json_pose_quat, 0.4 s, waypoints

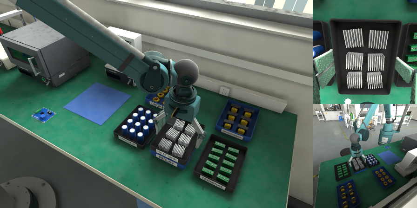R 991 -254 47, 1 0 -100, 71 -71 0, 149. Camera 761 -763 721, 19 72 -67, 97 -26 0
{"arm": {"position": [0.991, -0.254, 0.047], "rotation": [0.001, 0.924, 0.383, 0.003], "gripper": 0.149}}

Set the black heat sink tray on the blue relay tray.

{"arm": {"position": [0.991, -0.254, 0.046], "rotation": [0.000, 0.925, 0.380, 0.002], "gripper": 0.164}}
